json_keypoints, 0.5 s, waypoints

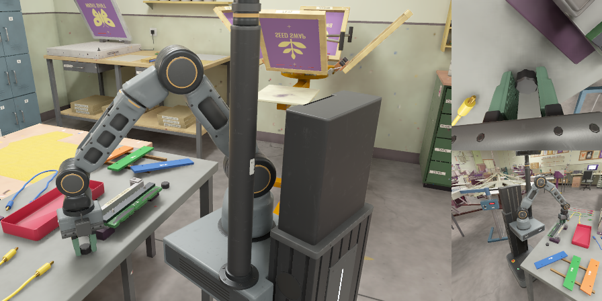R 275 358 19, 1 -1 -100, -31 -95 1, 26. Base. Camera -509 685 586, 64 -67 -37, -72 -69 1
{"arm": {"points": [274.5, 358.6, 139.2, 282.3, 379.3, 19.0, 267.9, 335.9, 19.3]}, "base": [0.0, 0.0, 0.000]}

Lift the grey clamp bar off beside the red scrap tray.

{"arm": {"points": [274.4, 358.9, 145.9, 284.5, 386.7, 25.7, 265.5, 329.0, 26.1]}}
